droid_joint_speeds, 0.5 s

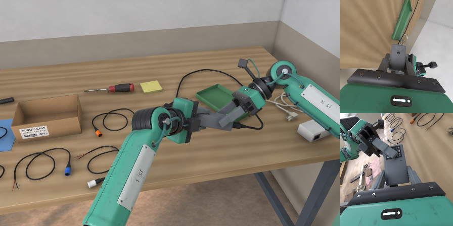R joints -7 50 22 115 -78 77 -22, 486 -383 919, 40 75 -52, 66 -63 -40, 60. L joints 54 -9 -62 77 -104 50 -113, 520 -347 924, -7 -90 -43, 11 -43 90, 38. Torso joints 572. Camera 169 187 1417, 53 -60 -60, -75 -66 -1

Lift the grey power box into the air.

[0.00, 0.01, 0.00, 0.00, 0.00, 0.00, 0.01, 0.33, 0.00, 0.00, 0.00, -0.01, 0.00, 0.00, 0.00, 1.00, 0.000]
